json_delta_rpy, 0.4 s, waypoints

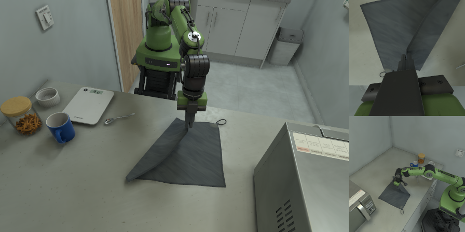R 553 238 128, 14 3 -99, 16 -99 -1, 3. Camera 1061 243 684, -69 -8 -72, -18 98 6

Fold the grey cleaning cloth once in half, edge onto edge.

{"arm": {"position": {"x": -30.7, "y": 80.0, "z": 13.0}, "rotation": {"roll": 0.4, "pitch": -3.4, "yaw": 19.6}, "grip": 0.05}}
